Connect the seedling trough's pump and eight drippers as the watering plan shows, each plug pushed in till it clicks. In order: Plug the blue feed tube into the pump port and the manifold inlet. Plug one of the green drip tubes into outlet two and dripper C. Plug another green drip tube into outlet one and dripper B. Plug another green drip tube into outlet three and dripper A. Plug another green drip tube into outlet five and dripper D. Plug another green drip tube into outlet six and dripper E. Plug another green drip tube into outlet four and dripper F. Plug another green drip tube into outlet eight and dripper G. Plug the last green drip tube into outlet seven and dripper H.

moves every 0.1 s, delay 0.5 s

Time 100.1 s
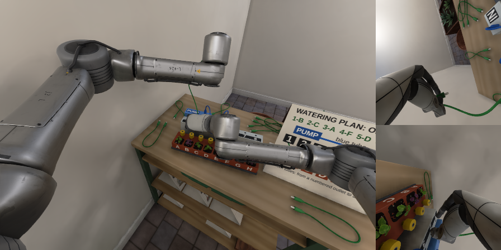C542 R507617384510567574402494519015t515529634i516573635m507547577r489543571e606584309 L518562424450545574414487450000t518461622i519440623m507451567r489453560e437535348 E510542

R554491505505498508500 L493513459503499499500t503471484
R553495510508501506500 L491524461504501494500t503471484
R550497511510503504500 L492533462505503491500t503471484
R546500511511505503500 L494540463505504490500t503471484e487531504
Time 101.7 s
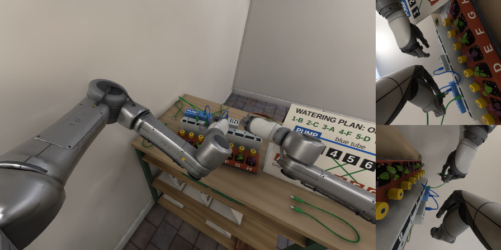C542 R566608381506544589407471521014t515529634i516573635m507547580r489543571e638595263 L517607375455537582412499452000t518461622i519440623m507451567r489453560e439560349 E510542

R500498499 Lt500483492i502515492
Lt500486494i502511494
L499499499t500486494
Lt500486494r500501501
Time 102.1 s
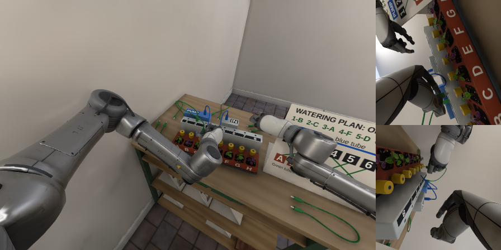C542 R574606383508543590408470523014t515529634i516573635m507547580r489543571e640593260 L515619379457536583411500454000t518461622i520440623m507451567r489453560e436567347 E510542

Lt500486494
Lt500486494
R498498500 Lt500486494
Lt500486494
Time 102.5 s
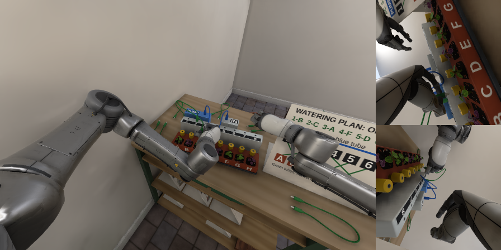C542 R575606383509543590408470524014t515529634i516573635m507547580r489543571e640593259 L514620381458536583411501454000t518461622i522440624m507451567r489453559e433568347 E510542

Lt500486494
Lt500486494
Lt501486494
L499500499501500500500t501486494
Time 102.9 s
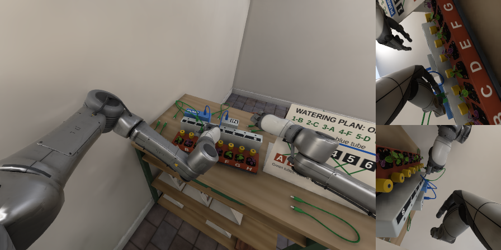C542 R575606383509543590408470524014t515529634i516573635m507547580r489543571e640593259 L514620381458537583411501454000t518461622i520440624m507451567r489454560e433568347 E510542

L499501498503500499500t501486494
L498502498506500499500t501486494e505505499
L498502498507500499500t501486494
L499502498507500498500t501485493i501513493
L499503498506500498500t501486494i501512494
L498503498506500499500t501486494
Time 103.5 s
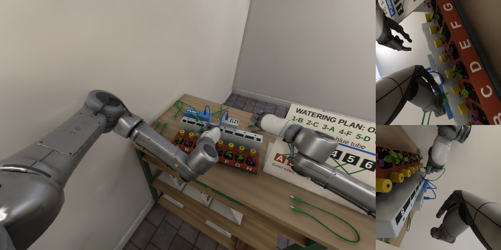C542 R575605383509543590408470524014t515529634i516573635m507547580r489543571e640593260 L514620381458536583411501454000t518461622i520440624m507451567r489454560e433568347 E510542

L498503499t501486494
L499504499t501486494
L499504500t501486494
L499504499t501486494
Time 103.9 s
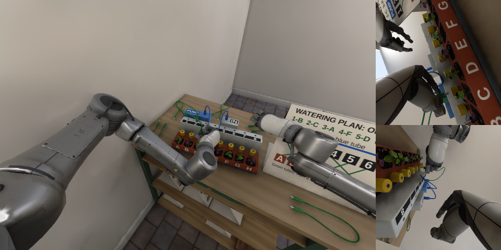C542 R575606383509543590408470524014t515529634i516573635m507547580r489543571e640593260 L513621381459529586411507455000t518461622i519440623m507451567r489454560e435570346 E510542

L499503499t501486494
L499504499t501485493
Lt501482491i503516491
Lt502479490i504518489
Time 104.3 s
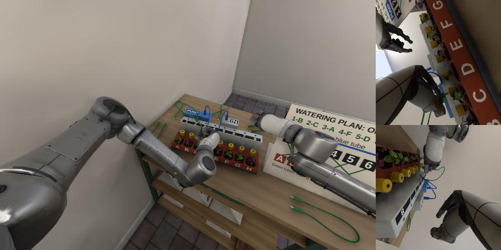C542 R575606383509543590408470524014t515529634i516573635m507547580r489543571e640593260 L513623381459526587411509455000t518461622i519440624m507451567r489454560e436573346 E510542

Lt502476488i504521487
Lt503474486i504523484
Lt503471484i505526482
Lt503471484
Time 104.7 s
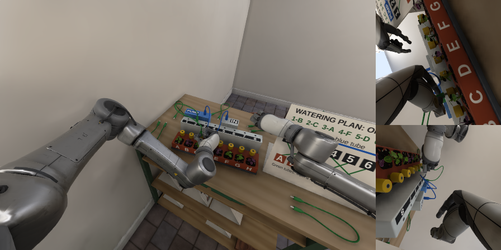C542 R575606383509543590408470524014t515529634i516573635m507547580r489543571e640593260 L513624381459525587411510455000t518461622i519440624m507451567r489454560e436574346 E510542

Lt503471484
Lt503471484
Lt503471484
Lt503471484
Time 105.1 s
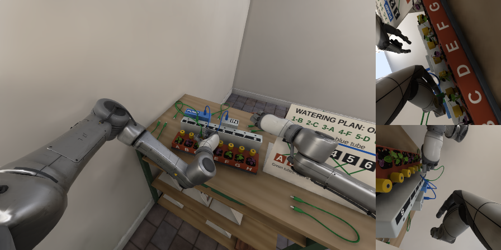C542 R575606383509543590408470524014t515529634i516573635m507547580r489543571e640593260 L513624381459526587411509455000t518461622i519440623m507451567r489454560e436574346 E510542

Lt503471484
Lt503471484
L499502500t503471484
L499503500t503471484
L499505500t503471484
L499507500t503471484
L499508500t503471484e503502500
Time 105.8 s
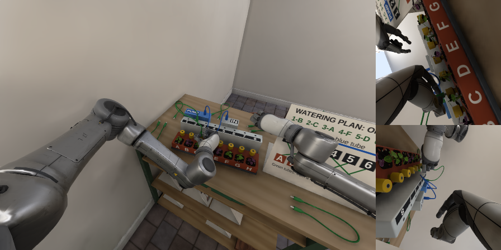C542 R575606383509543590408470524014t515529634i516573635m507547580r489543571e640593260 L513624381459525587411509455000t518461622i520440623m507451567r489454560e436574346 E510542

R499500500 L499509501t503471484
L499508501t503471484
Lt504471484i505525483
Lt504471484
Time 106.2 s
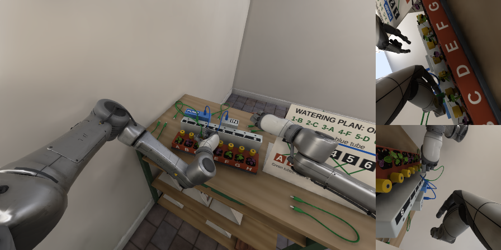C542 R575606383509543590408470524014t515529634i516573635m507547580r489543571e640593260 L513625381459525587411510455000t518461622i520440623m507451567r489454560e436575346 E510542

Lt503471484
Lt503473486i505523485
L498504500t501487495i502511494
L498503500t500501500i501500500
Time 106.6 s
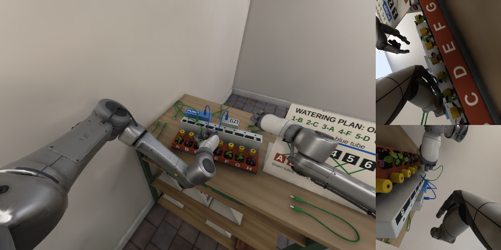C542 R575605384509543590408470524014t515529634i516573635m507547580r489543571e640593261 L513626382459525587411510455000t518461622i520440623m507451567r489454560e437575346 E510542

L498502500i500499500
L498501500t500501500
L498499501t500501500i500499500
Lt500502500i500498500
Lt499506500i499493500m500501502r500501502
L499499499t498509500i498489500m500502507r500502505
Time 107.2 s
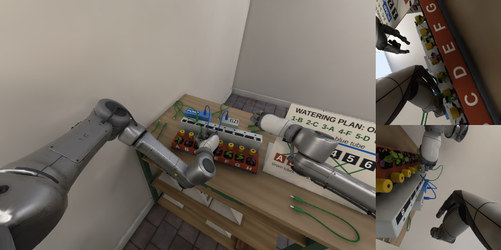C542 R575606384509543590408470524014t515529634i516573635m507547580r489543571e640593260 L513626381459526587411509455001t518462622i520439623m507451567r489454560e436575346 E510542

L502496492t499506500i499492500m500502508r501503507
L506491483t500501500i500497500m500501508r501502507
L513482477497500499500i500501500m500500506r500501505
L520473475494500498500r500500504e517490503
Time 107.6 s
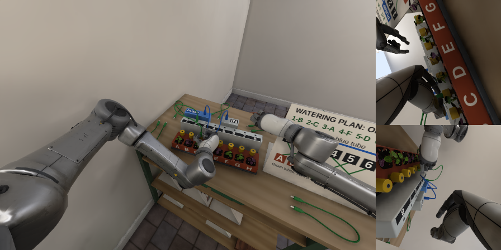C542 R575605383509543590408470524014t515529634i516573635m507547580r489543571e640593260 L513626381459526587411509455004t517464622i519437623m507451567r489454560e436575346 E510542

L526464482489500498500
L531458493484500497500m500500501
L532457504482501496500
L531458511481501495500e508471505
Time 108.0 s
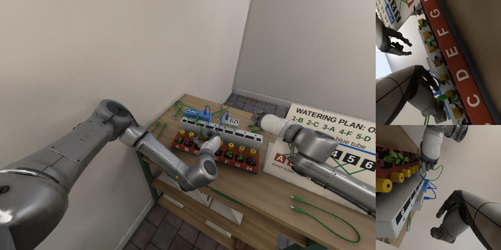C542 R575605383509543590408470524014t515529634i516573635m507547580r489543571e640593260 L515624377459526587411509455013t516470622i518428623m507453577r490457568e437575345 E510542

L530460518482502493500e507472504
L530461523482502492500e505475503
L529465528483503491500e505479502
L530469534483504489500e505484501
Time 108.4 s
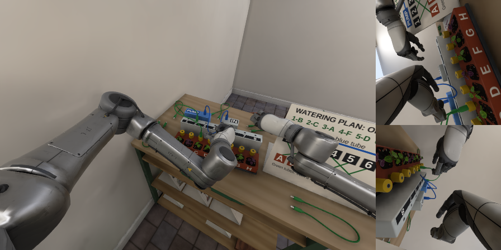C542 R575606383509543590408470524014t515529634i516573635m507547580r489543571e640593260 L527610372460543581411504454012t516470622i518429623m507453579r489457571e443569347 E510542

L530476539485504488500e508490500
L529483543488504487500e510496499
L527493545491505487500
L524502545494505487500
